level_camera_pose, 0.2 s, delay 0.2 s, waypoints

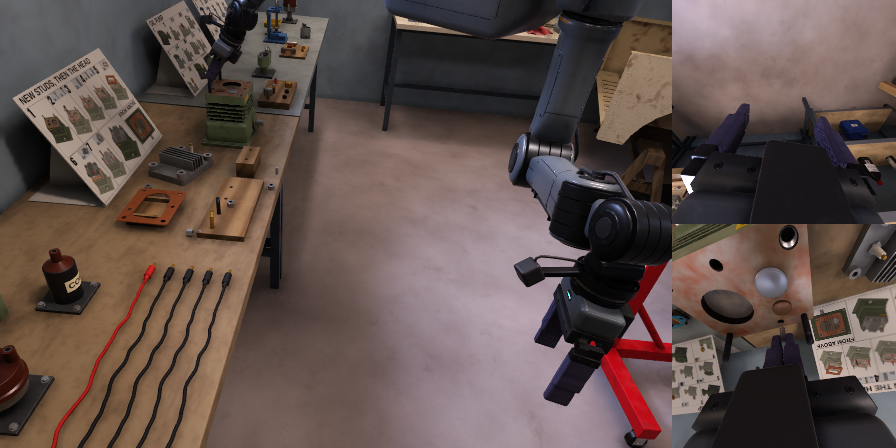R -342 471 1438, -49 87 9, -17 1 -99, 7. L 324 480 408, -11 99 -6, -26 -9 -96, 94. Base. Camera 673, 5 57 82, 100 -8 0
R415618609451587509483501401007 L581620352489599494474491404094 B500500500

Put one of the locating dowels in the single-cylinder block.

R415619609451587509483500401000
